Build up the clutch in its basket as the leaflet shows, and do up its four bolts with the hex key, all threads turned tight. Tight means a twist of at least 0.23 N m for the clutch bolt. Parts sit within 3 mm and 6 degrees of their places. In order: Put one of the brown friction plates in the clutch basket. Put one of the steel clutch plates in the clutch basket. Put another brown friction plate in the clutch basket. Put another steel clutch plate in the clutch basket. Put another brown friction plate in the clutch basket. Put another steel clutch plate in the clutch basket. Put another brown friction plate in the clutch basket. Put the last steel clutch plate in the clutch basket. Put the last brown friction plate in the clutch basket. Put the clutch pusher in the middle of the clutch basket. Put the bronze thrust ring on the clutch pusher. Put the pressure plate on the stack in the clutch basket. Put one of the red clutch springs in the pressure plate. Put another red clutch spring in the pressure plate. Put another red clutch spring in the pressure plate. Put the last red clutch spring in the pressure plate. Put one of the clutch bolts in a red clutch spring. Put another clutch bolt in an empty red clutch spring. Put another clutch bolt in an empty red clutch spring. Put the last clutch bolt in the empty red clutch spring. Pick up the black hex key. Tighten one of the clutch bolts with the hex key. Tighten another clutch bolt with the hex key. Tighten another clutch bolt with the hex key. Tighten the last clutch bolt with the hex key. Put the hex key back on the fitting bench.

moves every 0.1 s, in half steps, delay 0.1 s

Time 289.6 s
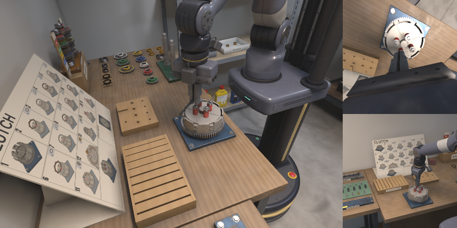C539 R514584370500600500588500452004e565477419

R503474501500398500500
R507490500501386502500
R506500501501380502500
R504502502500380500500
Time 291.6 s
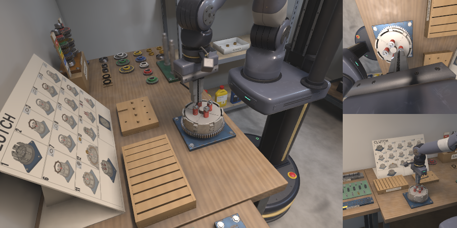C539 R515582370500600500425500434004e566477419

R499504503500380500500
R499506503500388500500
R501510502500428500500
R501512502
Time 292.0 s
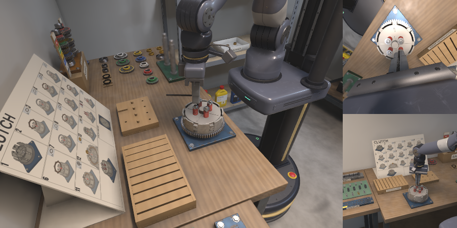C539 R515584370500600500498500400004e565477419

R501508502
R501502502498500501500
hold
hold
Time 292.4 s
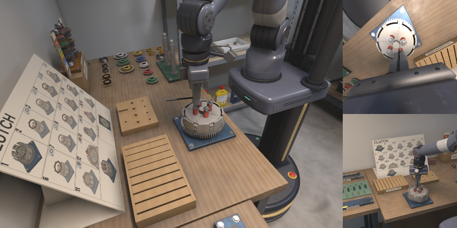C539 R515585370500600500503500400004e565477418

R501504502500528500500
R501504502500554500500
R501504502500564500500
R501504502499566498500
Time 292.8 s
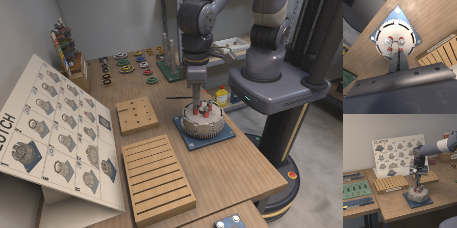C539 R515585370500600499479499402004e565477418

R503504501501566497500
R503504501502566499500
R500504500500566500500
R500504500499566498500
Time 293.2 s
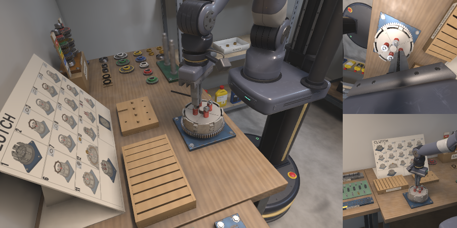C539 R515585369500600500436500423004e565477418

R500504500499566498500
R500504500500568500500
R500504500500566500500
R500504500500566500500
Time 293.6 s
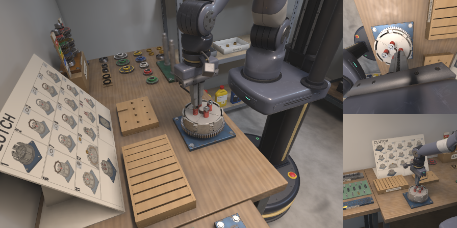C539 R515585369500600500407500462004e565477418

R500504500500566500500
R500504500499566498500
R500504500499566498500
R500504500499566498500
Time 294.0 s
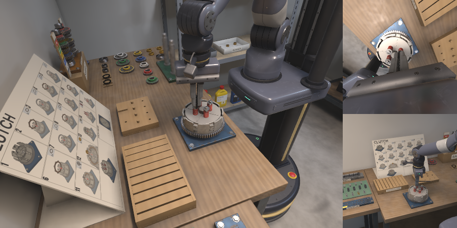C539 R515585369500600499400500509004e565478418

R498504501500566500500
R498504501500566500500
R498504501500568500500
R499504503499566498500
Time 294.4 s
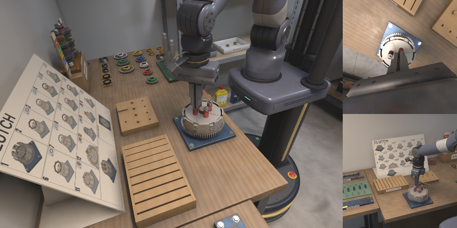C539 R515585368500600500416500554004e565478418

R499504503499566498500
R499504503502566499500
R499504503502566499500
R499504503499566498500
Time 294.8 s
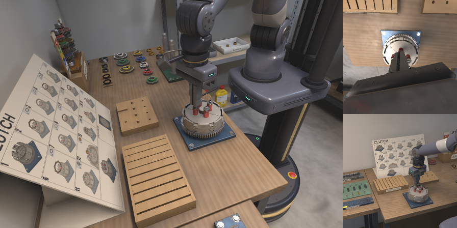C539 R514585368500600500451500587004e564478417

R499504503499566498500
R499504503500566500500
R499504503500566500500
R500504504499566498500
